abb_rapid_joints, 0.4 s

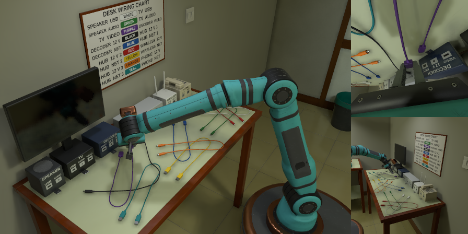R joints 2 17 95 -40 67 94, 823 -164 79, 9 -60 -80, 99 15 0, 20. Base. Camera 723 928 915, -8 -84 -54, -100 9 0
MoveAbsJ [2.4,16.5,94.6,-40.1,66.7,94.5], vmax, fine, tool0;
g_MoveTo 19.6;
Set_base [0.0,0.0,0.0];

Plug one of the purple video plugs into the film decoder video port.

MoveAbsJ [1.7,15.0,96.0,-39.6,55.1,79.4], vmax, fine, tool0;
g_MoveTo 0.1;
Set_base [0.2,-0.2,0.0];
